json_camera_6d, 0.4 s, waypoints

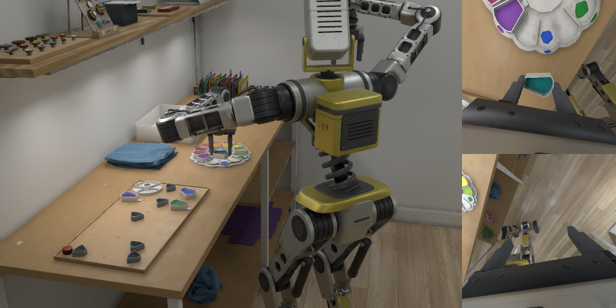R 434 -355 2098, 2 93 36, 88 -19 43, 110. L -37 -9 2029, 3 93 36, 99 3 -14, 55. Base. Camera 1588, -2 -93 -36
{"right": {"position": [0.434, -0.355, 2.098], "rotation": [-0.467, -0.309, 0.828, 0.884, -0.187, 0.429], "gripper": 0.110}, "left": {"position": [-0.037, -0.009, 2.029], "rotation": [0.137, -0.359, 0.923, 0.990, 0.025, -0.137], "gripper": 0.055}, "base": [0.000, 0.000, 0.000]}

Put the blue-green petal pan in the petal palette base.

{"right": {"position": [0.434, -0.355, 2.098], "rotation": [-0.467, -0.309, 0.828, 0.884, -0.186, 0.429], "gripper": 0.110}, "left": {"position": [-0.002, -0.035, 2.101], "rotation": [0.626, -0.291, 0.723, 0.779, 0.212, -0.590], "gripper": 0.050}, "base": [0.000, 0.000, 0.000]}
